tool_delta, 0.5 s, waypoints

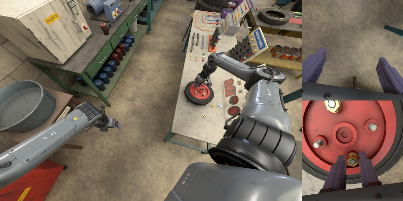R 409 723 537, 0 100 1, -93 0 -36, 27. L -257 658 160, 3 100 3, 100 -3 2, 94. Base. Camera 818, 0 88 47, 100 0 0

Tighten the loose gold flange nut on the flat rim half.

R500500500499500384500 L500500500 B500500500
